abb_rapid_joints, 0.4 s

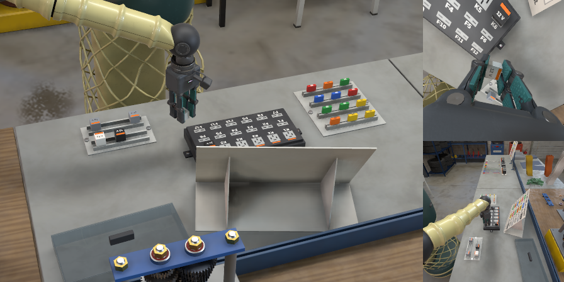R joints 121 51 53 116 103 72 47, 661 -248 132, -1 0 -100, 17 -99 0, 27. Torso joints 622. Base. Camera 1934 -1039 1336, -62 43 -66, 56 83 2
MoveAbsJ [121.0,51.1,52.8,116.0,102.6,71.7,46.7], vmax, fine, tool0;
g_MoveTo 27.3;
Set_torso [622.2];
Set_base [0.0,0.0,0.0];

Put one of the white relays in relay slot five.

MoveAbsJ [115.2,44.6,57.9,107.4,103.5,72.0,2.1], vmax, fine, tool0;
g_MoveTo 0.0;
